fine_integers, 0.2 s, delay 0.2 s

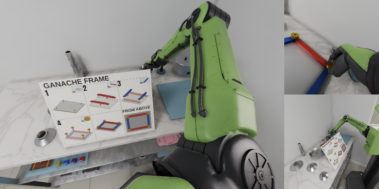R 595 -467 38, 8 9 -99, 95 -32 5, 18, tips 12 30 123, 25 62 125, 7 64 125, -11 43 56. Base. Head -38 48. Camera 113 -48 538, 53 -41 -74, -62 -79 0
59537,-46685,3814,-25254,-18189,-1808,1823,1171,2976,12324,2458,6221,12544,672,6377,12475,-1076,4318,5598,0,0,0,-6627,8394

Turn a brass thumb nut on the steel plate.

59447,-46844,3807,-26080,-16661,-2920,312,2099,6051,11030,2092,4457,11848,576,4840,11788,-1080,4326,5600,-5,0,-7,-6621,8393
